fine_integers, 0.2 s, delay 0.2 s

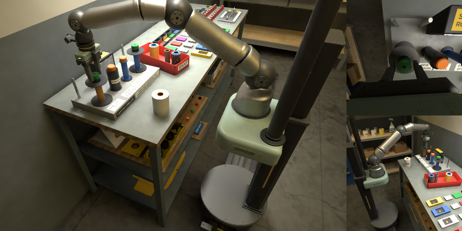R 686 209 1043, 0 0 -100, 10 -99 0, 49. Base. Camera 24 815 1546, 32 -67 -67, -91 -42 -1
68557,20858,104262,-31356,-1639,1,4890,0,0,0

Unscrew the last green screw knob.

68527,20783,104327,-29282,11349,2,4890,2,7,1
